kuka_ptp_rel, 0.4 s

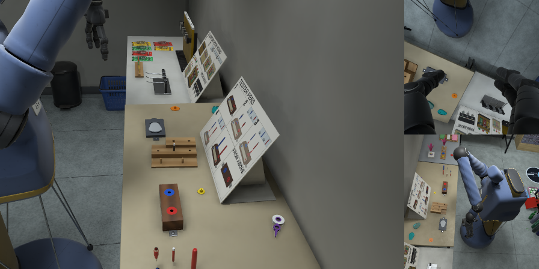R joints 142 -11 -95 106 -55 43 119, 390 348 296, -1 0 -100, -18 98 1, 112, tips 0 -71 177, 15 64 178, -15 64 178. Torso joints 549. Base. Camera 254 -1064 797, 34 77 -55, 93 -36 7

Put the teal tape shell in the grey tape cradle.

PTP_REL {A1 -2.16, A2 1.00, A3 -9.10, A4 -1.91, A5 3.55, A6 -2.08, A7 -16.33}
GRIP(81.2)
SET_thumb({thumb_x 0.0, thumb_y 11.1, thumb_z 0.1})
SET_index({index_x 0.0, index_y -14.6, index_z -3.5})
SET_middle({middle_x 0.0, middle_y -14.6, middle_z -3.5})
SET_torso({t1 1.2})
